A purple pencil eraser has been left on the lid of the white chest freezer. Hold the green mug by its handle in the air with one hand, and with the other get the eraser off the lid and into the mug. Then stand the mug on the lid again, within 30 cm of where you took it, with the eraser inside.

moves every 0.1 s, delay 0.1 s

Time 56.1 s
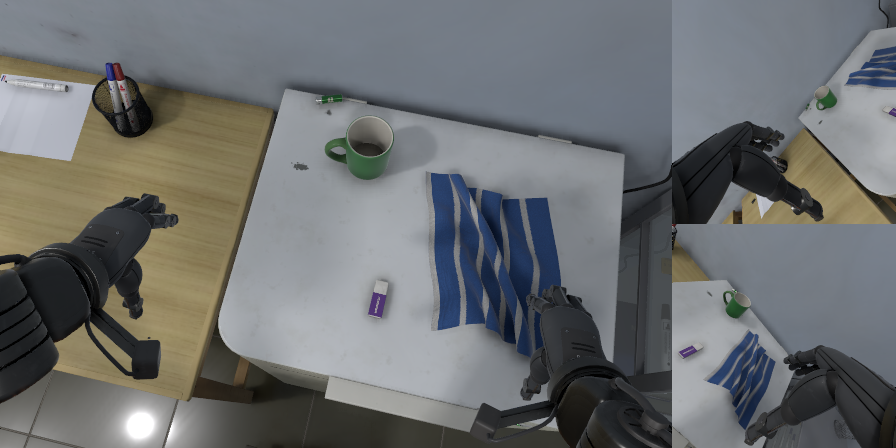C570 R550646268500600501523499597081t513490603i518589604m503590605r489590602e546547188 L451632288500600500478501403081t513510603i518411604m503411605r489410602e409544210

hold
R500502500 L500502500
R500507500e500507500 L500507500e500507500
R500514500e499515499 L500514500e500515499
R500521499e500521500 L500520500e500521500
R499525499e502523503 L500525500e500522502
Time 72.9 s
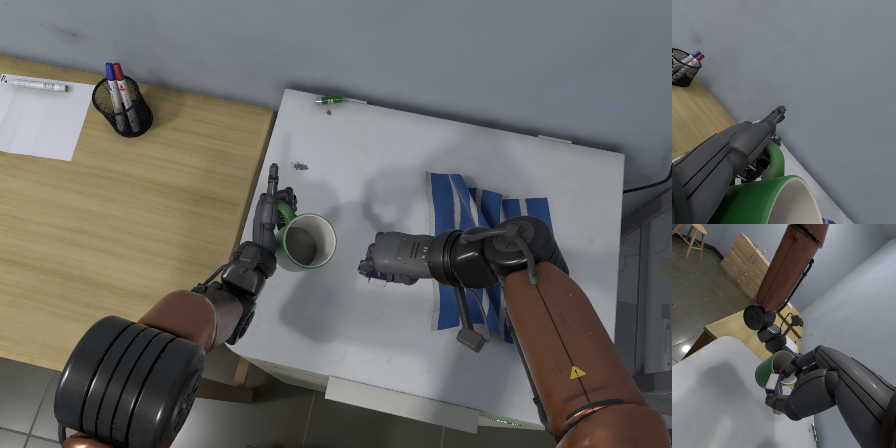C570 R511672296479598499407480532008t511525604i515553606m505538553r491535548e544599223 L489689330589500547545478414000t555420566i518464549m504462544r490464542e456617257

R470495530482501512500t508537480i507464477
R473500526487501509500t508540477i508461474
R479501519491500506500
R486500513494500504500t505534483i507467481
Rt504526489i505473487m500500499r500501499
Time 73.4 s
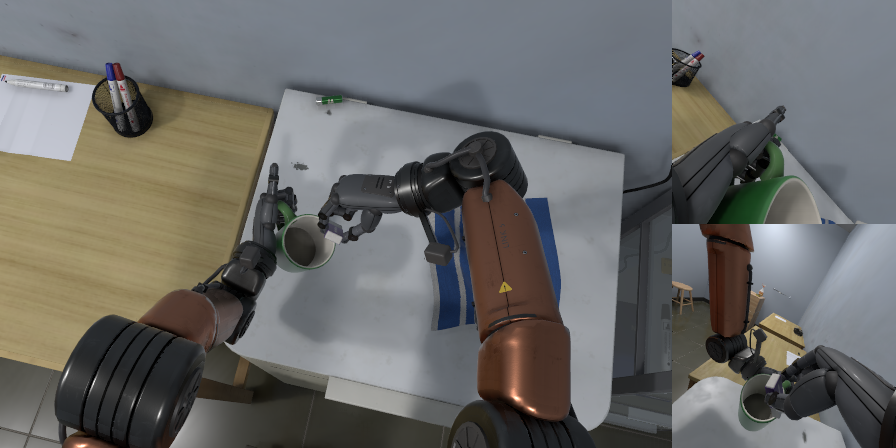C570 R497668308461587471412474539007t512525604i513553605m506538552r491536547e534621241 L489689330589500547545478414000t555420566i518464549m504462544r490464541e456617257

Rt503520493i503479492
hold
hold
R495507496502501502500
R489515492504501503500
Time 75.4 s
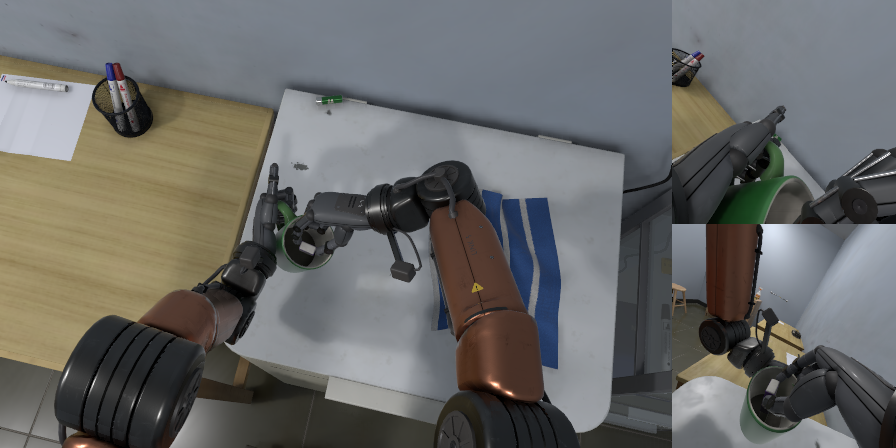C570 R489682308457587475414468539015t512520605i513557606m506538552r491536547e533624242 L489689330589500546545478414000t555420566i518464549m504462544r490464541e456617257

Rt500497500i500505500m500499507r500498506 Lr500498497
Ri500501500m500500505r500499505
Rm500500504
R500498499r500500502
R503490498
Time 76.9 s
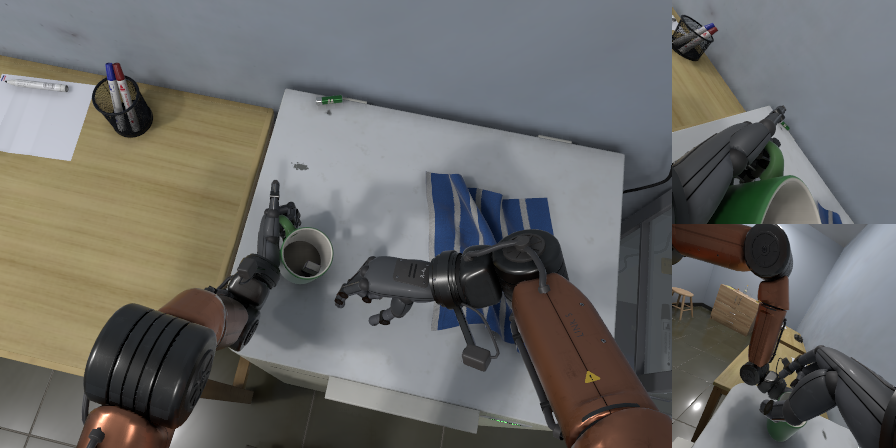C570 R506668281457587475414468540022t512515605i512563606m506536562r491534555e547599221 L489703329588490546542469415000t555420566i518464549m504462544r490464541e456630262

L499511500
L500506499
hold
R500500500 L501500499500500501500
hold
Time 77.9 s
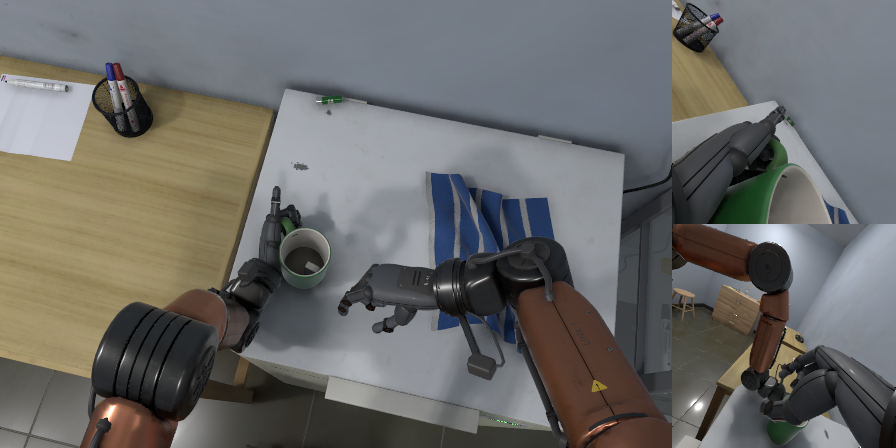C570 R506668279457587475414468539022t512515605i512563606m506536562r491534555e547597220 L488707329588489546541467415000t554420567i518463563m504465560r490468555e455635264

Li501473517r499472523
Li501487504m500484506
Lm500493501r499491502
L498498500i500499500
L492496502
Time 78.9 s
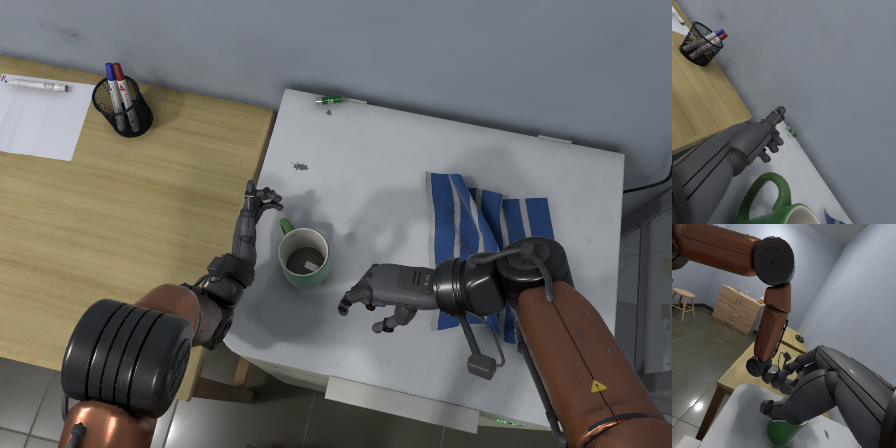C570 R506668279457587475414468539022t512515605i512563606m506536562r491534555e547598220 L477701329588489546541468415000t554420567i519433588m504429593r489434588e450630264

L468473476
L470474477e485473492
L474477480
L480481484
L484487488
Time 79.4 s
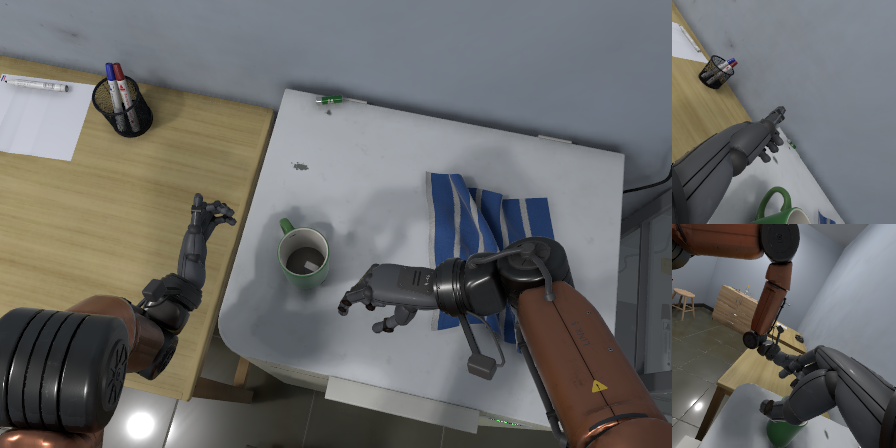C570 R506668279457587475414468539022t512515605i512563606m506536562r491534555e547597220 L461688318588489546541468415000t554420567i519433588m504429593r489434588e441615260

L489491492
L495495496
L499498498
hold
hold
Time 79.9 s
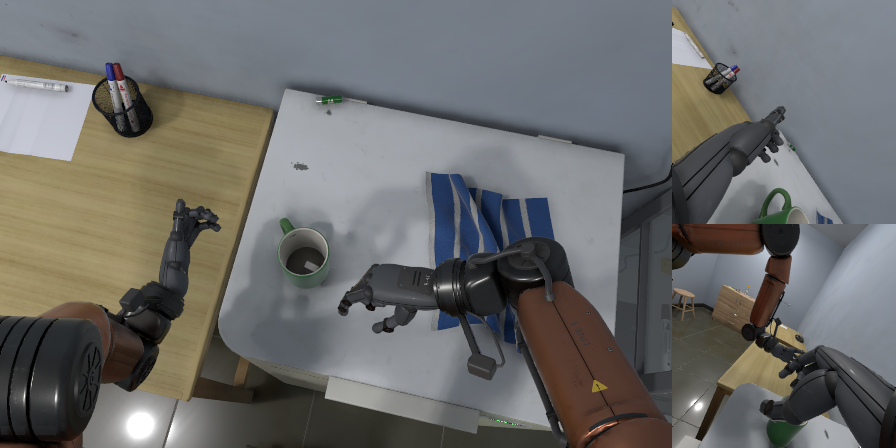C570 R506668279457587475414468539022t512515605i512563606m506536562r491534555e547598220 L457685315588489546541468415000t554420567i519433588m504429593r489434588e437611258

hold
hold
hold
hold
hold
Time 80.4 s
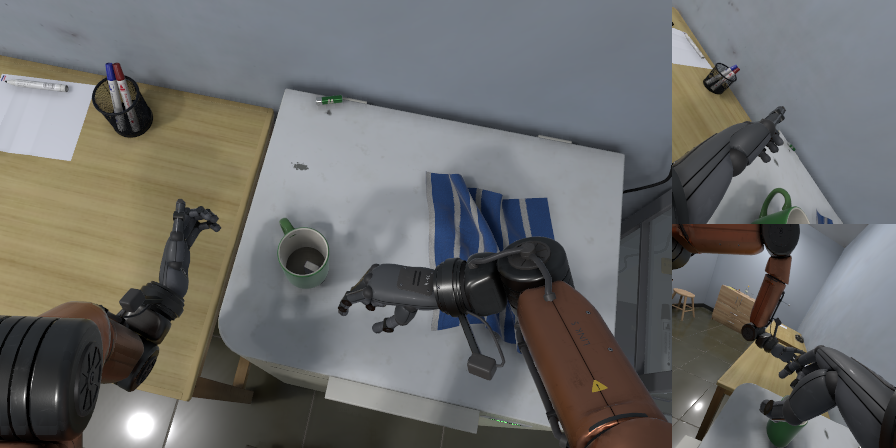C570 R506668279457587475414468539022t512515605i512563606m506536562r491534555e547598220 L457685315588489546541468415000t554420567i519433588m504429593r489434588e437611258

hold
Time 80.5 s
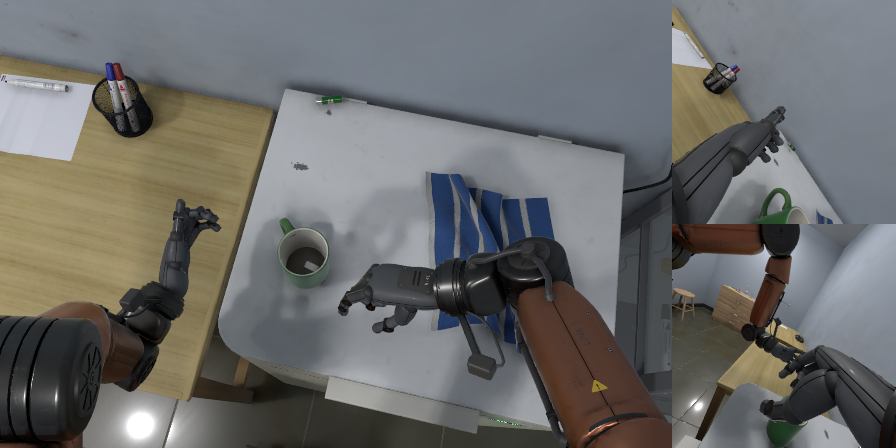C570 R506668279457587475414468539022t512515605i512563606m506536562r491534555e547598220 L457685315588489546541468415000t554420567i519433588m504429593r489434588e437611258

L500499500
done
